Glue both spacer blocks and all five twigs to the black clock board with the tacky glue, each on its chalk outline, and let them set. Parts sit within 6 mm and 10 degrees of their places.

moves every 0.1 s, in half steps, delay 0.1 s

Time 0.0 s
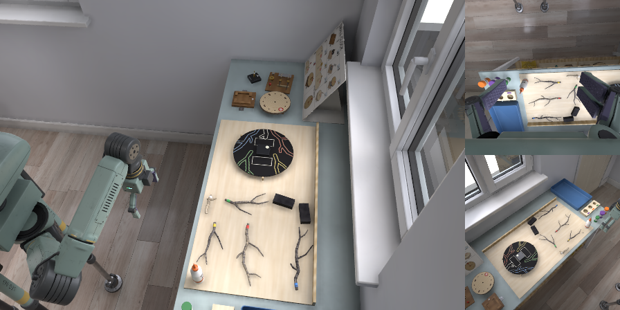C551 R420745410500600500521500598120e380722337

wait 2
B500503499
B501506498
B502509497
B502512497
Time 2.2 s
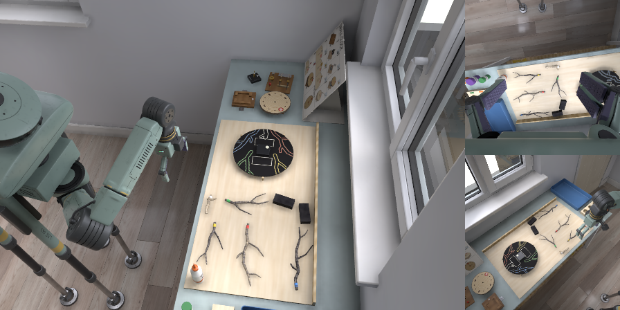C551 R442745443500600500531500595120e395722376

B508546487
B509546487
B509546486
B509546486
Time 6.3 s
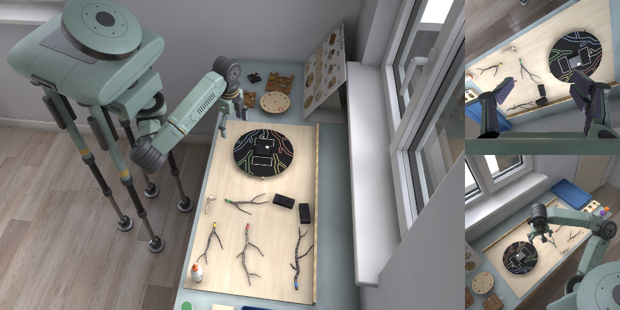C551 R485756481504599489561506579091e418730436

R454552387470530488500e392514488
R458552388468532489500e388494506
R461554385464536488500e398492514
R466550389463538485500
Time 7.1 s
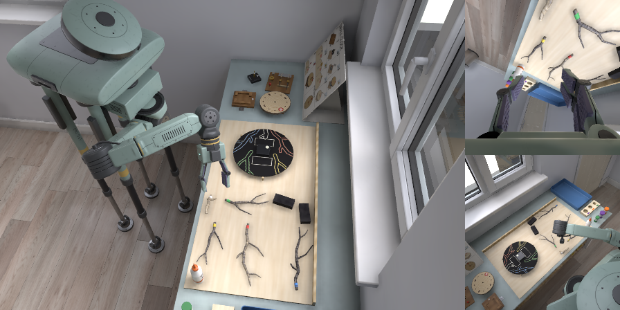C551 R469778435502580440594519529068e384734437

R478544404463540485500e499506497
R479542406463540485500e510500497
R481540407461540485500e522504491
R481542407461538485500e530510487
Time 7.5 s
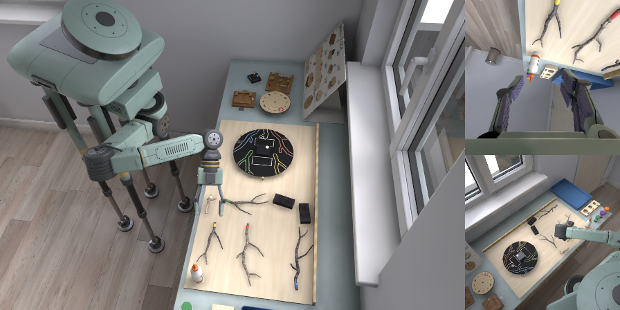C551 R464787414489561421599512495068e385735436

R480552402467534486500
R478564397470530488500e527520484
R479568408482518492500e515526486
R480564423491508497500e502532488
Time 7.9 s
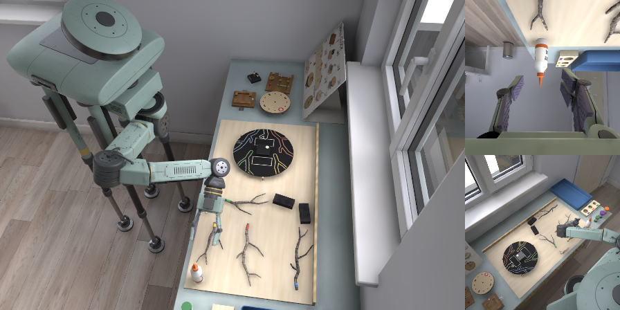C551 R459799394476546414596501473068e390740433

R487550445496502499500
R493536464
R498516482
hold
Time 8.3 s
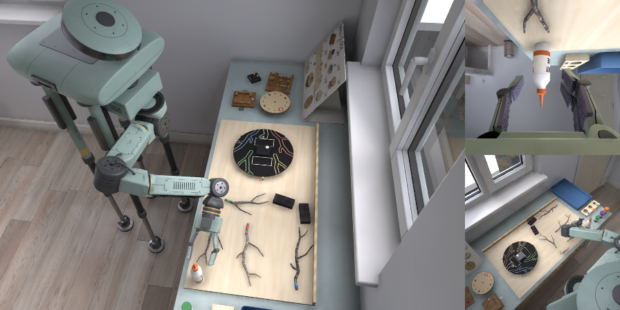C551 R457807386475544414596500472068e389744431

hold
hold
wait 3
R493512485
R486522468
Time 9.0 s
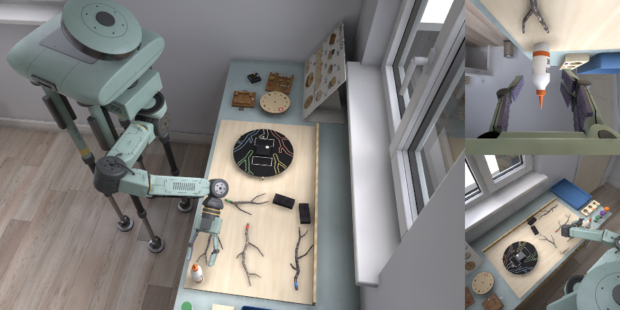C551 R456808385476544414596500473068e389744431

R484524461
R488520466
R493512477
R498506489
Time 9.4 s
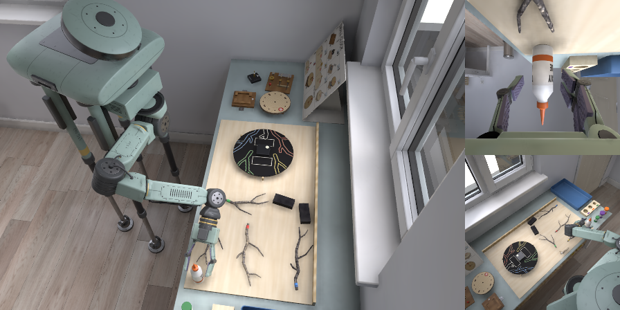C551 R454812378475544414596500472068e387746431

R499502496
hold
hold
R500498500500500500466
hold
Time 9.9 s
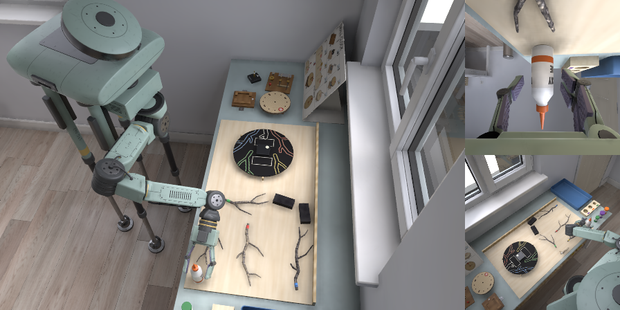C551 R453812377475544414596500473068e387746431

R500500500
hold
hold
hold
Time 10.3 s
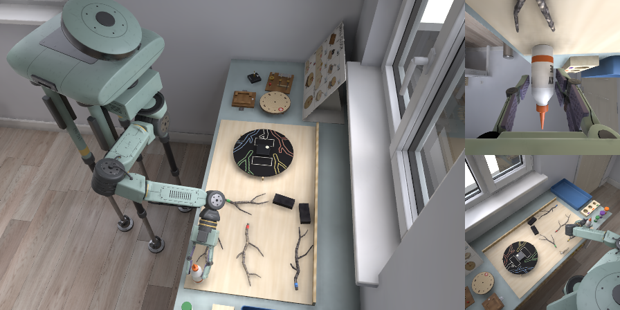C551 R453812377475544414596500473044e387746431

hold
hold
R500496500
R500474500500500500497
R500448500
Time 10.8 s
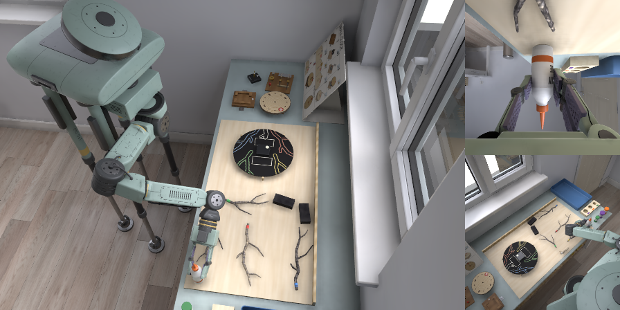C551 R453812377475544414596500473037e387746431

R500432500e484466516
R500430500e486470516
R498444499e488482511
R500462500e490494505
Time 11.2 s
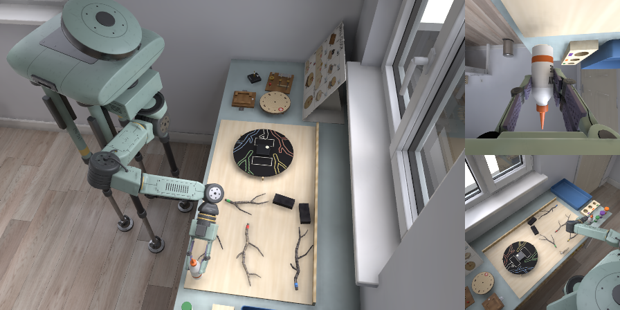C551 R453798377476545414596500473037e383739435

R500482500e496502501
hold
hold
R527496513504486493500e483510501
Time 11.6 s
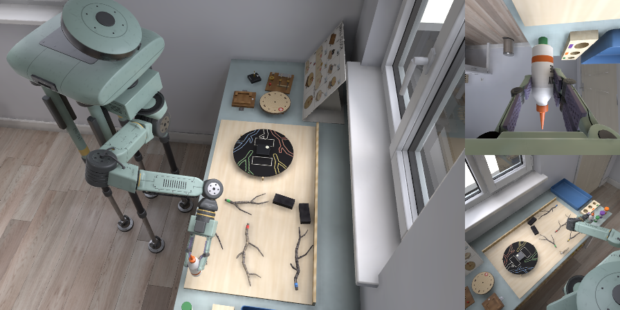C551 R453795377475545414596500473037e383739435

R554492527513468486500e460534501
R572488537518458479500e450538504
R578486539520454477500e453530507
R583486543522452478500
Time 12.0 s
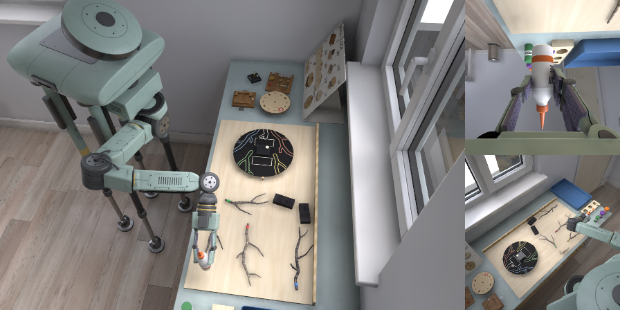C551 R463793382496553415599492490037e377744435

R582486545524450479500
R583486547526450479500
R582486551527452482500
R582488556530452485500
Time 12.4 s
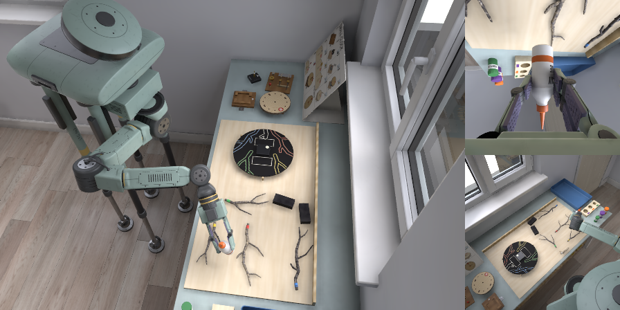C551 R482790392536565434593474525037e370751436

R584488558532452488500
R582488562532452492500e533536477
R583488566534452495500e550538473
R581490572537454498500e567536470
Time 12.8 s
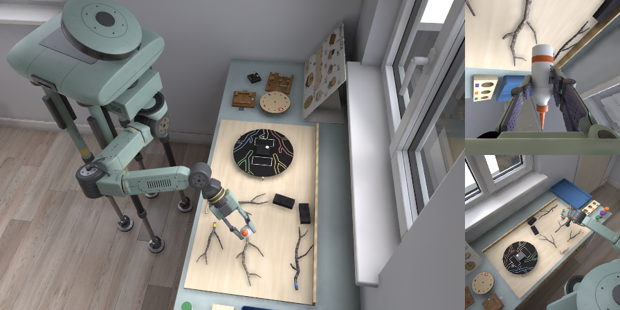C551 R500788405559574467578459548037e376757432

R578492575537456502500
R577492583538458507500
R575494589539458509500
R568496597540460514500
